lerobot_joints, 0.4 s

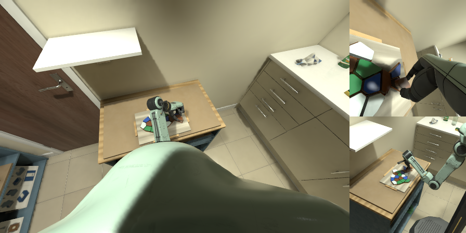R joints -4 10 113 -43 -105 21, 528 -114 79, -28 -29 -91, 72 -70 0, 18, tips 20 30 149, 20 79 150, 8 54 75, -13 52 68. Torso joints 602. Base. Camera 98 -12 787, 52 -9 -85, -17 -99 0
{"j1.pos": -3.6, "j2.pos": 9.9, "j3.pos": 113.3, "j4.pos": -43.4, "j5.pos": -105.3, "j6.pos": 20.9, "grip.pos": 15, "thumb_x.pos": 19.9, "thumb_y.pos": 29.6, "thumb_z.pos": 148.8, "index_x.pos": 20.5, "index_y.pos": 78.6, "index_z.pos": 150.3, "middle_x.pos": 8.3, "middle_y.pos": 54.1, "middle_z.pos": 75.4, "ring_x.pos": -13.3, "ring_y.pos": 52.2, "ring_z.pos": 67.5, "t1.pos": 602.0, "forward.pos": 0.0, "left.pos": 0.0, "turn_left.pos": 0.0}

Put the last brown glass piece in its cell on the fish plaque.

{"j1.pos": -3.1, "j2.pos": 9.0, "j3.pos": 111.2, "j4.pos": -42.5, "j5.pos": -103.4, "j6.pos": 23.6, "grip.pos": 2, "thumb_x.pos": 20.6, "thumb_y.pos": 38.0, "thumb_z.pos": 147.4, "index_x.pos": 21.7, "index_y.pos": 70.1, "index_z.pos": 148.4, "middle_x.pos": 8.3, "middle_y.pos": 53.7, "middle_z.pos": 75.7, "ring_x.pos": -13.3, "ring_y.pos": 52.3, "ring_z.pos": 67.5, "t1.pos": 602.0, "forward.pos": 0.0, "left.pos": 0.0, "turn_left.pos": 0.0}
